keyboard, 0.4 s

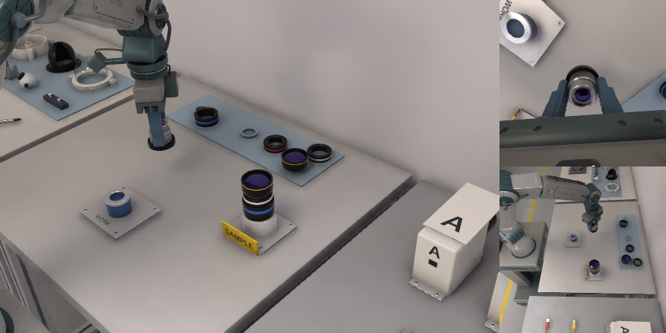R -197 578 938, 0 100 0, -5 0 100, 39. Camera 683, -3 58 82, 100 6 0

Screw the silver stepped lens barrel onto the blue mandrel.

> a53 f8 s70 q17 x7
